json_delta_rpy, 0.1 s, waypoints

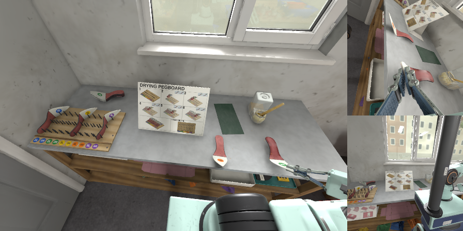R 310 -394 82, 54 71 -46, 65 0 76, 3. Base. Head 6 49. Camera -2 142 763, 66 7 -75, 10 -99 0

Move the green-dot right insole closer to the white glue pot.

{"arm": {"position": {"x": 1.8, "y": -24.2, "z": -12.2}, "rotation": {"roll": -0.4, "pitch": -0.4, "yaw": -2.3}, "grip": 0.00}, "base": {"forward": 0.0, "left": 0.6, "turn_left": 0.0}, "head": {"pan": -0.2, "tilt": -0.1}}
